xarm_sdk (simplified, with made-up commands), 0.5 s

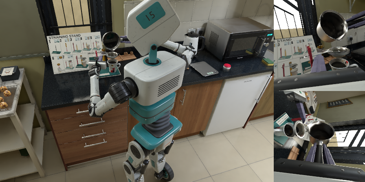R 615 -218 1188, 88 43 -20, 28 -12 95, 26. L 672 -48 1071, 71 -70 -1, -70 -71 0, 0. Base. Camera -581 708 1850, 58 -53 -62, -66 -75 3
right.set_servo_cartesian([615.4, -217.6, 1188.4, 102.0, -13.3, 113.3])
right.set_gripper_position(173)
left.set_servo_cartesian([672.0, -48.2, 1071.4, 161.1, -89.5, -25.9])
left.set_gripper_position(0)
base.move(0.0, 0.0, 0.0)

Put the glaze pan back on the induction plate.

right.set_servo_cartesian([602.6, -227.8, 1189.1, 127.2, -34.7, 84.8])
right.set_gripper_position(7)
left.set_servo_cartesian([672.6, -47.1, 1071.5, 1.5, -87.7, 133.7])
left.set_gripper_position(1)
base.move(0.1, 0.1, 0.0)
